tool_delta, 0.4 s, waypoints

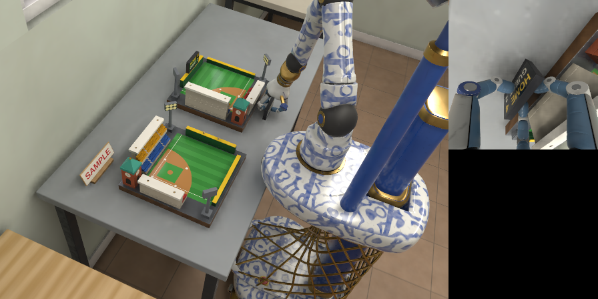R 295 1086 1208, -22 97 10, -90 -24 37, 32, tips 0 -24 133, 21 12 133, -21 12 133. Base. Camera 1934, 9 74 66, 99 -12 0

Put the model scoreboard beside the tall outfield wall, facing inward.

R500500500500500500478t500509500i493496500m507496500 B500500500
